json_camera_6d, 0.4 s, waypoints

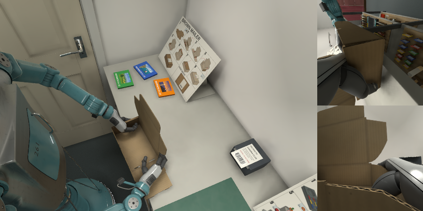R -26 244 960, -2 -38 92, 85 -49 -19, 51, tips 35 21 123, 21 88 125, 4 85 126. L -128 93 1057, 63 3 78, -47 -79 40, 5, tips 14 -37 123, 21 -57 124, 4 -56 125. Base. Camera 1781, 2 -61 -79
{"right": {"position": [-0.026, 0.244, 0.960], "rotation": [-0.525, -0.783, -0.334, 0.851, -0.491, -0.188], "gripper": 0.051, "thumb": [0.035, 0.021, 0.123], "index": [0.021, 0.088, 0.125], "middle": [0.004, 0.085, 0.126]}, "left": {"position": [-0.128, 0.093, 1.057], "rotation": [-0.623, 0.616, 0.482, -0.465, -0.787, 0.405], "gripper": 0.005, "thumb": [0.014, -0.037, 0.123], "index": [0.021, -0.057, 0.124], "middle": [0.004, -0.056, 0.125]}, "base": [0.000, 0.000, 0.000]}

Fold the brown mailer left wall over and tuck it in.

{"right": {"position": [-0.029, 0.252, 0.966], "rotation": [-0.523, -0.801, -0.292, 0.852, -0.477, -0.217], "gripper": 0.063, "thumb": [0.015, 0.008, 0.124], "index": [0.021, 0.086, 0.125], "middle": [0.004, 0.085, 0.125]}, "left": {"position": [-0.112, 0.086, 1.062], "rotation": [-0.629, 0.579, 0.519, -0.387, -0.812, 0.437], "gripper": 0.000, "thumb": [0.017, -0.052, 0.117], "index": [0.020, -0.047, 0.120], "middle": [0.005, -0.048, 0.121]}, "base": [0.000, 0.000, 0.000]}
